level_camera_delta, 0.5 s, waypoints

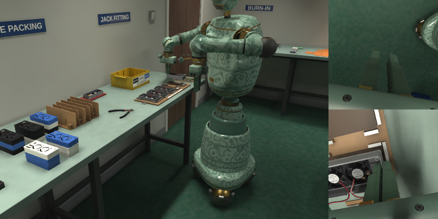R 29 519 1938, 0 100 0, -87 0 49, 1. L 160 414 1259, -1 100 0, 48 1 88, 13. Base. Camera 607, 0 38 92, 100 0 0

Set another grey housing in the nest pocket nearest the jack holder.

R501504499500502500499 L500500500
